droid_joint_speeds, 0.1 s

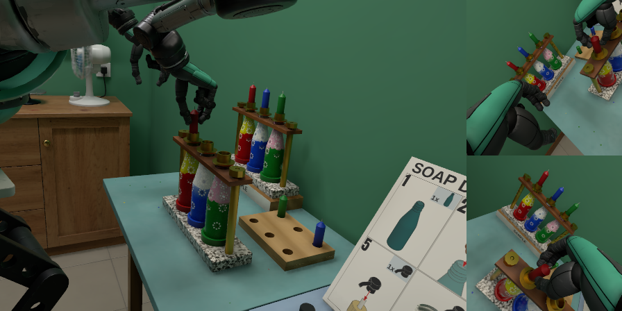R joints 113 39 -108 124 58 -76 95, 456 -56 253, 6 1 -100, 100 -4 6, 14, tips 14 33 124, 24 63 125, 6 61 125, -10 43 56, -22 42 51. L joints 119 66 -107 116 94 -54 12, 477 170 306, 1 0 -100, -77 64 -1, 39, tips 15 -20 125, 24 -74 125, 6 -74 125, -10 -41 66, -22 -39 59. Torso joints 296. Base. Camera -54 -694 435, 68 67 -31, 72 -69 9

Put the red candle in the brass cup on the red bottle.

[0.01, 0.01, 0.02, 0.00, 0.02, -0.01, -0.02, 0.82, -0.002, -0.013, 0.005, 0.009, 0.013, 0.001, 0.000, 0.015, 0.004, 0.000, 0.000, 0.000, 0.000, 0.000, 0.000, 0.00, 0.00, 0.00, 0.00, 0.00, 0.00, 0.00, 0.59, 0.000, 0.000, 0.000, 0.000, 0.000, 0.000, 0.000, 0.000, 0.000, 0.000, 0.000, 0.000, 0.000, 0.000, 0.000, 0.000, 0.000, 0.000, 0.00]
